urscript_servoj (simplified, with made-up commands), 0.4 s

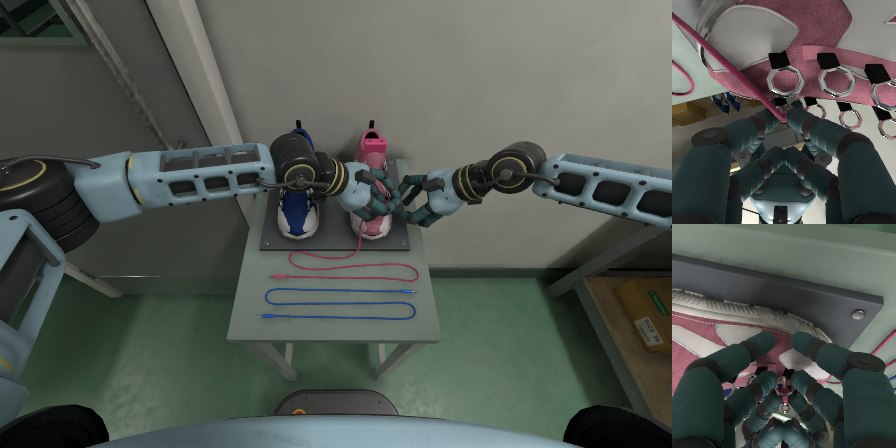R joints 92 62 -110 110 -78 35 31, 508 -141 899, 26 58 -77, -95 1 -32, 12, tips 19 -14 131, 19 13 131, -19 14 131, -19 -14 131. L joints 79 28 -94 99 -96 32 61, 498 -103 931, 19 -74 -64, 96 0 29, 2, tips 19 9 131, 19 -10 131, -19 -6 130, -19 6 130. Torso joints 683. Base. Head 0 55. Camera 142 -1 1372, 56 0 -83, 0 -100 0
right: servoj([1.6070, 1.0832, -1.9176, 1.9179, -1.3548, 0.6188, 0.5496])
right: rq_move(229)
right: set_thumb([0.019, -0.014, 0.131])
right: set_index([0.019, 0.013, 0.131])
right: set_middle([-0.019, 0.014, 0.131])
right: set_ring([-0.019, -0.014, 0.131])
left: servoj([1.3821, 0.4880, -1.6408, 1.7238, -1.6839, 0.5609, 1.0717])
left: rq_move(250)
left: set_thumb([0.019, 0.009, 0.131])
left: set_index([0.019, -0.010, 0.131])
left: set_middle([-0.019, -0.006, 0.130])
left: set_ring([-0.019, 0.006, 0.130])
set_torso([0.683])
set_base([0.000, 0.000, 0.0000])
set_head([0.0012, 0.9592])

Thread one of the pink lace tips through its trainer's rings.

right: servoj([1.5891, 1.0841, -1.9110, 1.9105, -1.3359, 0.6032, 0.5151])
right: rq_move(240)
right: set_thumb([0.019, -0.010, 0.131])
right: set_index([0.019, 0.009, 0.131])
right: set_middle([-0.019, 0.010, 0.131])
right: set_ring([-0.019, -0.010, 0.131])
left: servoj([1.3796, 0.4743, -1.6426, 1.7110, -1.6910, 0.5576, 1.0769])
left: rq_move(255)
left: set_thumb([0.019, 0.001, 0.128])
left: set_index([0.019, 0.002, 0.127])
left: set_middle([-0.019, 0.001, 0.127])
left: set_ring([-0.019, -0.002, 0.126])
set_base([0.000, 0.000, 0.0002])
